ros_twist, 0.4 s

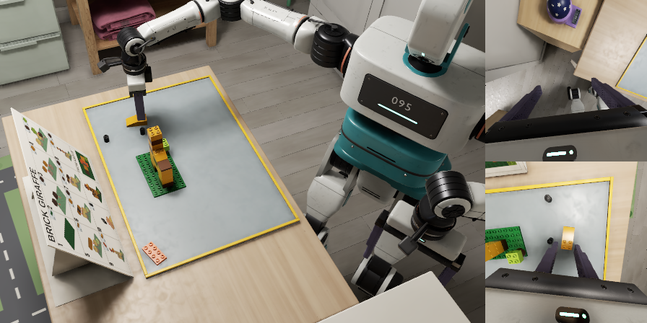R 318 -688 60, 0 0 -100, -68 -73 0, 42. L 475 180 285, 0 0 -100, 0 -100 0, 128. Base. Camera 1082 162 1193, -54 -33 -77, -58 81 6

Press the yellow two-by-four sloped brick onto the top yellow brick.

right_twist: {linear: {x: -0.003, y: -0.003, z: -0.006}, angular: {x: 0.01, y: 0.00, z: 0.02}}
right_gripper: {position: 0.042}
left_twist: {linear: {x: 0.000, y: 0.000, z: 0.000}, angular: {x: 0.00, y: 0.00, z: 0.00}}
left_gripper: {position: 0.128}
cmd_vel: {linear: {x: 0.000, y: 0.000}, angular: {z: 0.000}}
